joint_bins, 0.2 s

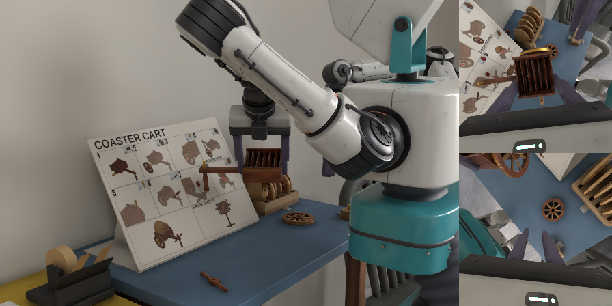R joints 125 61 -114 125 -58 74 19, 331 -173 139, -11 31 -95, 61 -73 -31, 35. L joints 144 39 -126 130 -66 39 19, 380 45 185, 26 -44 -86, -85 -52 1, 88. Torso joints 283. Camera -361 1077 492, 62 -76 -21, -78 -63 -1

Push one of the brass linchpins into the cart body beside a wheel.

131 116 115 140 103 147 138 69 133 121 130 129 122 131 148 148 127
